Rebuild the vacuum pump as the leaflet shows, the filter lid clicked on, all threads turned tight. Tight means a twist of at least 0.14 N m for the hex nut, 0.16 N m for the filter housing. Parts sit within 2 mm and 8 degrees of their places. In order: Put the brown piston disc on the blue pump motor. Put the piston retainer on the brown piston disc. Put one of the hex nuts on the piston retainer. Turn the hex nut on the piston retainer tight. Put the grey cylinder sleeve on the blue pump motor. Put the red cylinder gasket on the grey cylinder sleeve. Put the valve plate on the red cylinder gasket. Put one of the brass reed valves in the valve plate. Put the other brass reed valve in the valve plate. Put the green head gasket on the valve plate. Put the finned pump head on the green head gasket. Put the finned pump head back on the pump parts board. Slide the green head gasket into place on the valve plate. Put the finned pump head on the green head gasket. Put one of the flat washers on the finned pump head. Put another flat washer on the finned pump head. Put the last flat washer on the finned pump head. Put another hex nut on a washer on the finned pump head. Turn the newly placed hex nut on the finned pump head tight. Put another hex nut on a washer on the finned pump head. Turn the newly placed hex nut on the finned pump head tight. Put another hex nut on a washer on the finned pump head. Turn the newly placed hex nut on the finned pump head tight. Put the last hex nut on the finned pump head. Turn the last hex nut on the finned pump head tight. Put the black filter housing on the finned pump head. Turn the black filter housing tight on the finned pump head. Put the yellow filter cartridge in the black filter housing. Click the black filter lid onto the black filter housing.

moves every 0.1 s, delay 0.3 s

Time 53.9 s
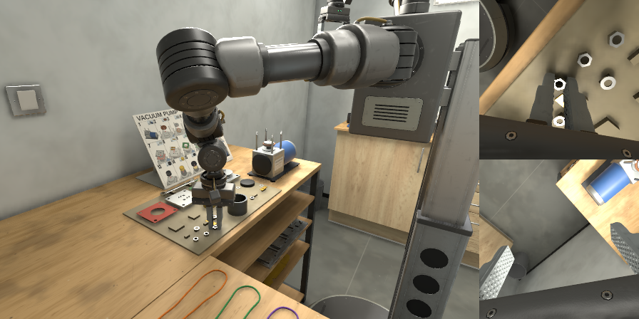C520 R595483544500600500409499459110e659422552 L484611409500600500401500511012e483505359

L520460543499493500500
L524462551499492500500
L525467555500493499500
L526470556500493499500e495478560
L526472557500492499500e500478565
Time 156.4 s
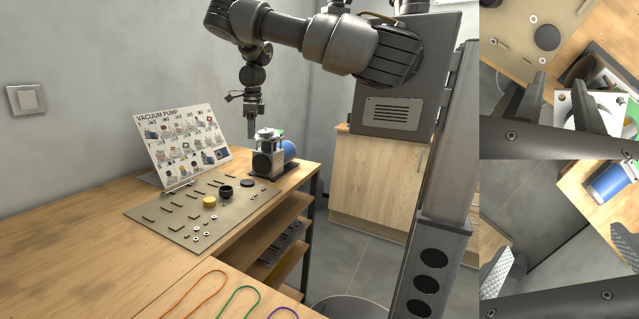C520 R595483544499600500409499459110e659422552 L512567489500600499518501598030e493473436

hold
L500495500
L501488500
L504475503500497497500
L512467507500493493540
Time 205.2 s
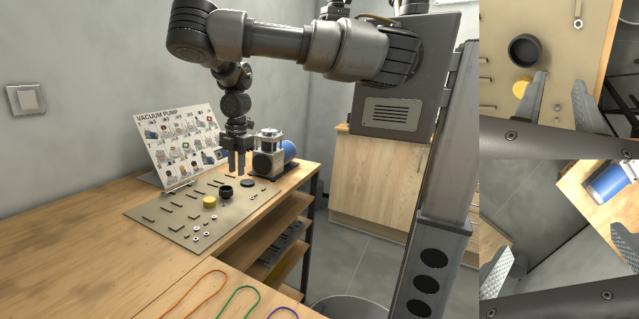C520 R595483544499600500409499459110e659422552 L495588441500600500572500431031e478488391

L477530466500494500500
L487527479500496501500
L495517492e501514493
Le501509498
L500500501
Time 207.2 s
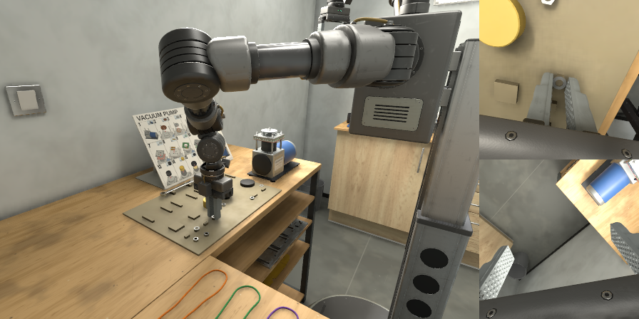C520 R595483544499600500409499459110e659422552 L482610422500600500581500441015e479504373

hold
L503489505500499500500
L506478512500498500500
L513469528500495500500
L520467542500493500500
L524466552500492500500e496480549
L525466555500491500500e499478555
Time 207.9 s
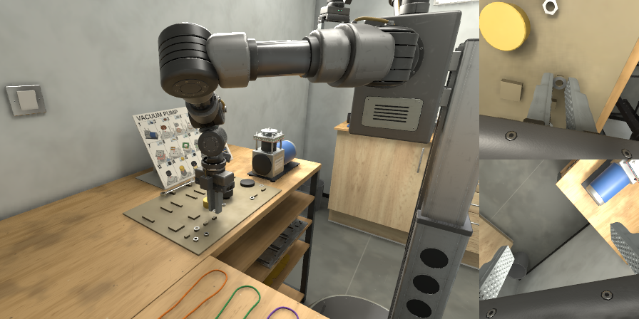C520 R595483544500600500409500459110e659422552 L485601429500600500583500444015e478500376

L525466556500490500500e502476556
L526467554500490500500
L526467554500491499500
L526467554500491499500
L526467555500491500500e519470555
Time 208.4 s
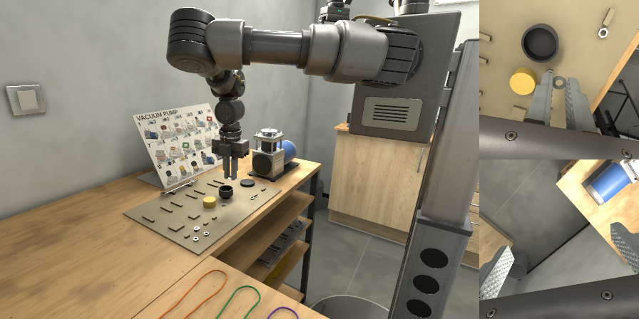C520 R595483544500600500409500459110e659422552 L496587452499600500590501457015e478490401

L526466556500491500500e524466555
L525467555500491500500e528470553
L526467555500491500500
L526468554500491500500e532478546
L526469555500491500500e538474546
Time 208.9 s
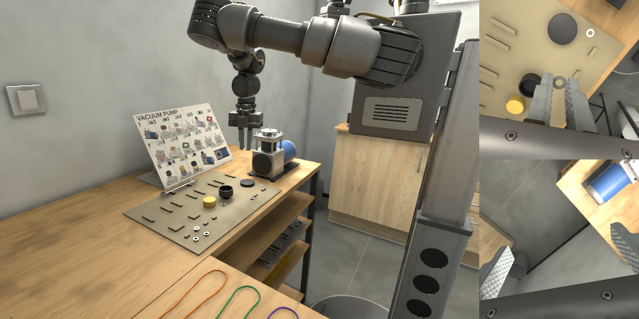C520 R595483544500600500409500459110e659422552 L509570479500600500596500471015e488476428

L526473557500491500500e542479547
L527480559500490500500e543491547
L527494557501490500500e542505546
L524507553501491500500
L516519536
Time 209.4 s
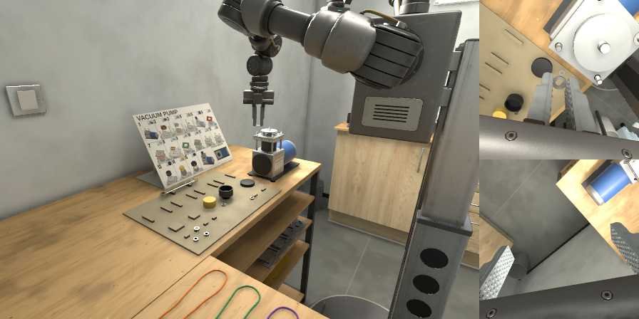C520 R595483544500600500409500459110e659422552 L522557507500600499599500487015e507467451

L508523519501497500500
L502518506
hold
hold
hold
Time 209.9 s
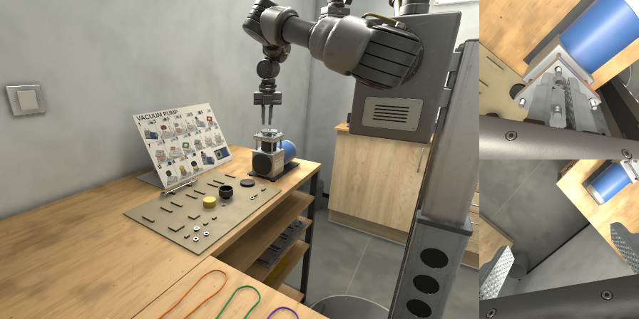C520 R595483544499600500409499459110e659422552 L529563523500600500600500496015e519475465

hold
L500500500
L500501500
L500503499
L500504499
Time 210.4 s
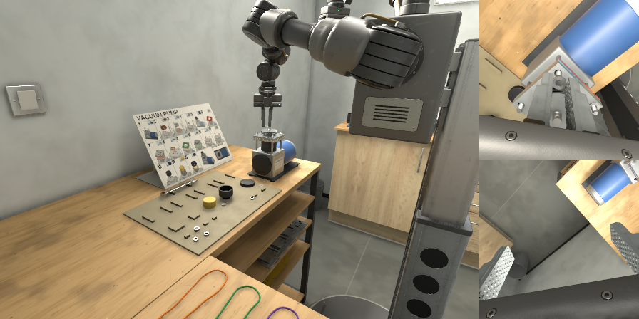C520 R595483544499600500409499459110e659422552 L529564523500600500600500496015e519475464

L500505500
L500505500
L500505500
L500505500
L500505500
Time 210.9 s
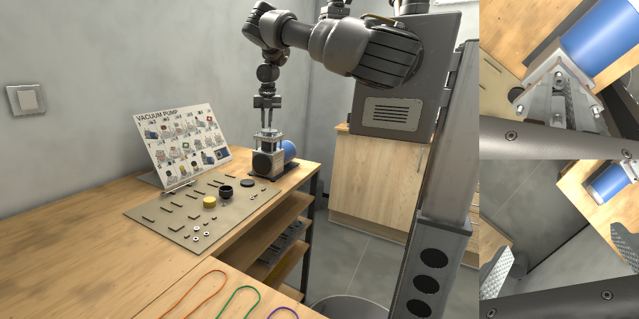C520 R595483544499600500409499459110e659422552 L529566523500600500600500496015e518476465

L500505500
L500505499
L500505499
L500504500
L500502500
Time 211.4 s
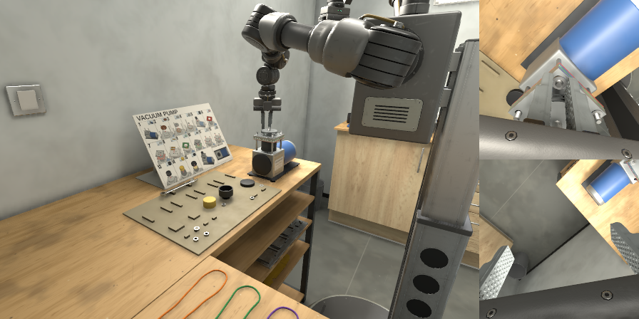C520 R595483544499600500409499459110e659422552 L529568523500600500600500496015e518478465

hold
hold
L500500500499500500505
hold
hold
hold
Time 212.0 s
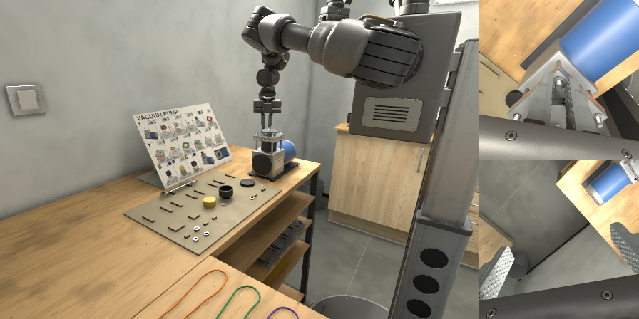C520 R595483544499600500409499459110e659422552 L529569523500600500600500496015e518479465

L500500499
hold
hold
hold
L500489500
L499478498
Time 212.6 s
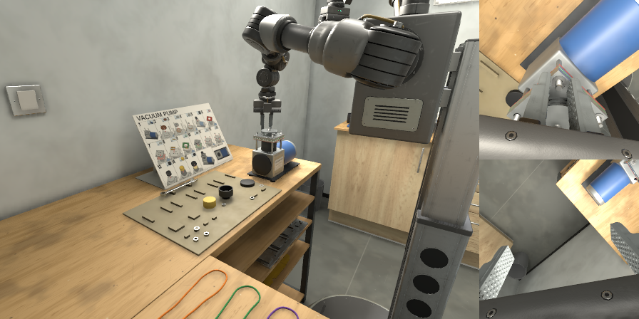C520 R595483544499600500409499459110e659422552 L529569523500600499600500496020e519479466

L493467485501503500500
L485465468500505500510
L475477451500507500500
L470495441500509500500
L468513437500509500500
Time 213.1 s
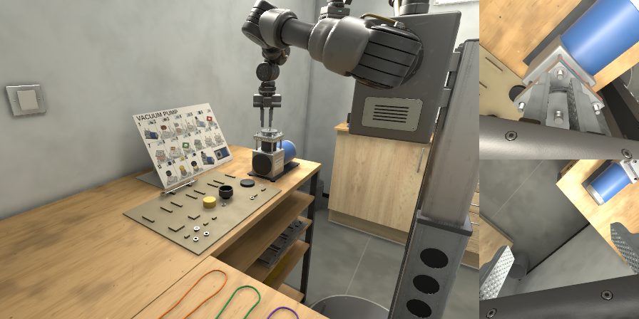C520 R595483544499600500409499459110e659422552 L528561520500600500600500494020e514471459

L469521439500508500500
L470526439499508500500e464509450
L471527439499509500500e468510449
L471526439499509500500e471512447
L471526439500509499500e475514446
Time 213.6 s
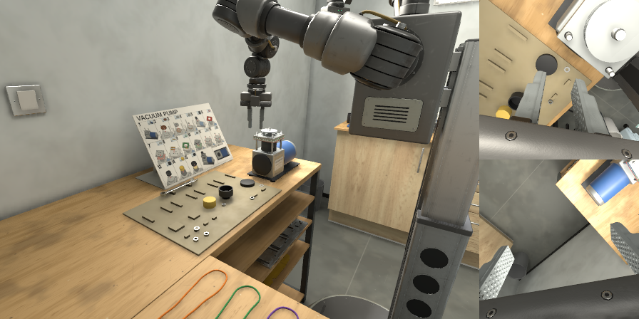C520 R595483544500600500409499459110e659422552 L513562491499600501598501480030e494470435

L470526439500508499500
L470526440500508500500
L470526440499508500500
L471526440499509500500
L471526440500509500500e493524438
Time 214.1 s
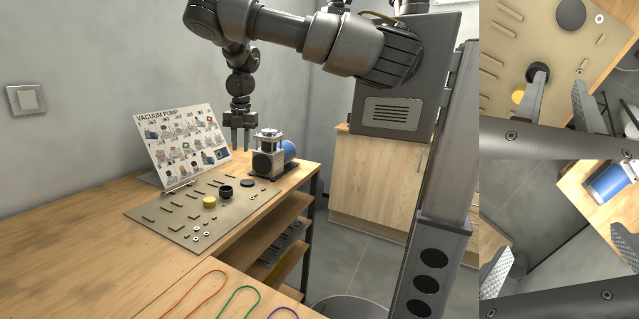C520 R595483544499600500409499459110e659422552 L499575462500600501594500466030e482477408

L471526440500509500500e497526436
L470526439500509500500e502532435
L470526439500509501500e507530438
L470527440500508501500e510522445
L473527445500508501500e512522451
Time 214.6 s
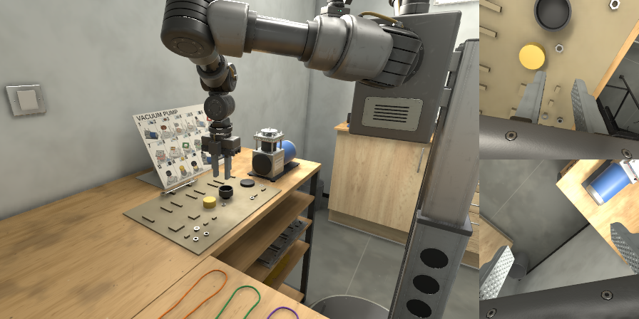C520 R595483544499600500409499459110e659422552 L484588433500600500588500452030e479489377

L480527460499506500500e510523469
L489527476499504500500e506521484
L494517491e501510497
hold
hold
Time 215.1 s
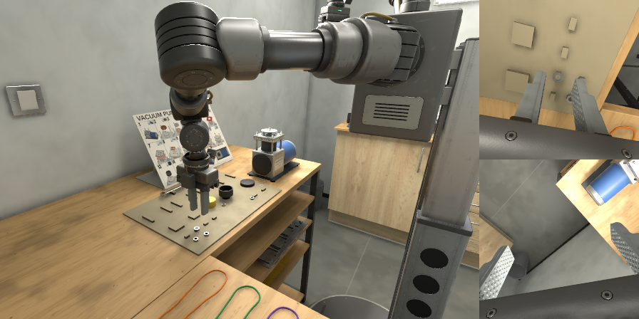C520 R595483544499600500409499459110e659422552 L472601407500600500581500442030e483500357

L501499500
hold
hold
L500506501
L501511501
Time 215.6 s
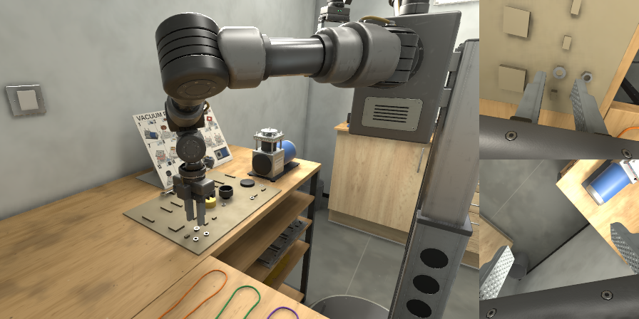C520 R595483544499600500409499459110e659422552 L471604406500600500581500441030e483501357

L502514501
L501513500
L500509500
L500504500500500500482
hold
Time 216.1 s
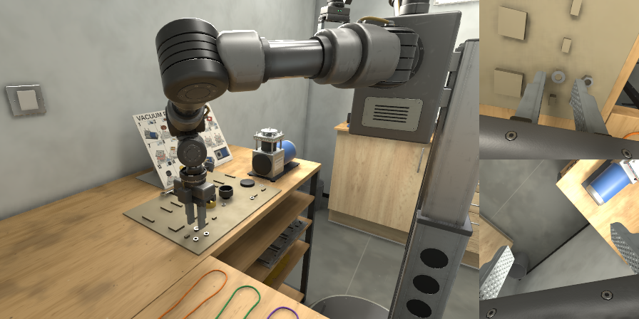C520 R595483544500600500409499459110e659422552 L471608406500600500581500441030e483503359

hold
hold
hold
hold
L504489505500499500500
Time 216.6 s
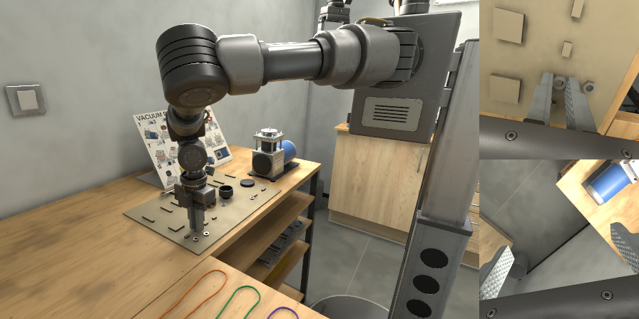C520 R595483544499600500409499459110e659422552 L471610406500600500581500441015e483504359

L509477513500497500500
L519469529500494500500
L529468543500492500500
L535469552500491500500e489485542
L537469555500490500500e489482549
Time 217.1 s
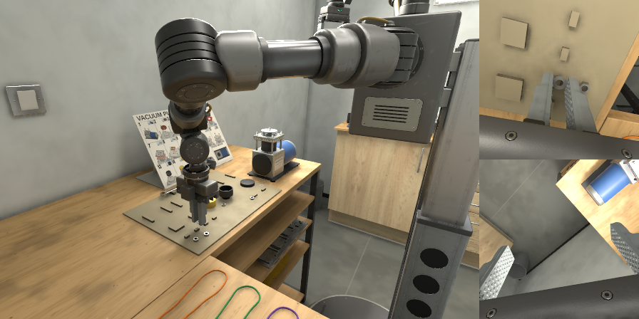C520 R595483544500600500409500459110e659422552 L475603411500600500583500444015e482501361

L537470555500490500500e492482557
L537470554500490499500e496482560
L537470554500490499500e500481562
L537469555500489499500e505473564
L537470555500489500500e510468565
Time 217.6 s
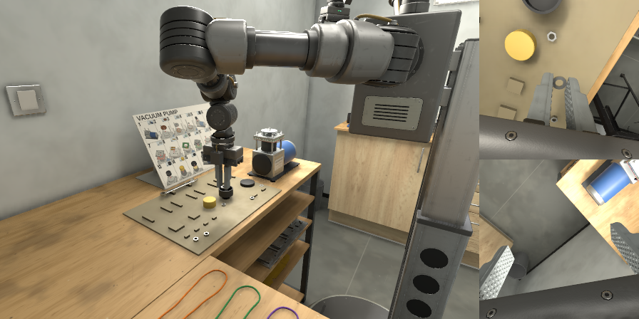C520 R595483544500600500409500459110e659422552 L492588438499600500591500458015e478493385

L538470554500489500500e515469563
L538469554500490500500e519474560
L538469555500490499500e525471558
L537470555500490499500e531467556
L536471554500490500500e534472553
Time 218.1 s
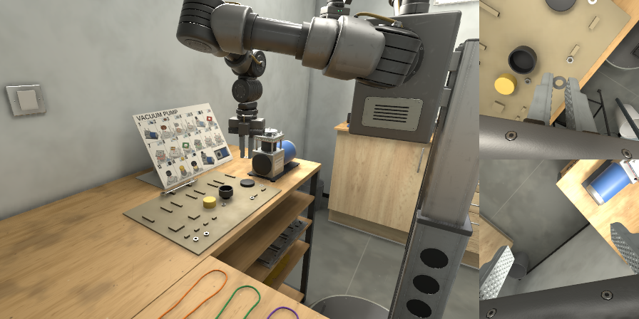C520 R595483544500600500409500459110e659422552 L511573464499600500597500475015e483479416

L537475554500490500500e535482551
L536483552500490500500
L527499540501493500500
L516512525501496500500
L506514510
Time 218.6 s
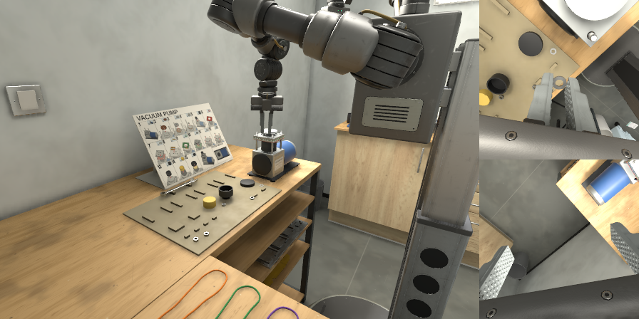C520 R595483544499600500409499459110e659422552 L529560491500600499600500492015e499468442

hold
hold
hold
hold
hold
